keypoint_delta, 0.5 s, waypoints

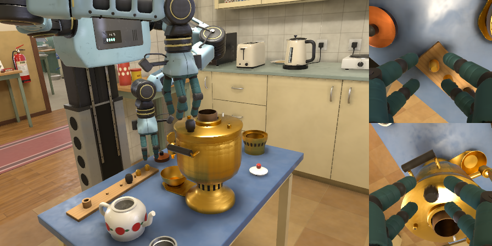R -16 186 636, 0 100 0, -42 0 91, 31, tips 19 -24 131, 19 23 131, -19 26 131, -19 -25 131. L -142 406 882, 0 100 0, 18 0 -98, 28, tips 19 22 131, 19 -22 131, -19 -22 131, -19 22 131. Base. Camera 476, -2 33 95, 100 6 0

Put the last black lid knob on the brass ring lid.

R478495511507500499493500502t500499500i500501500m500499500r500501500 L516487521499501504501501495t500500500i500500500m500500500r500500500 B500500500
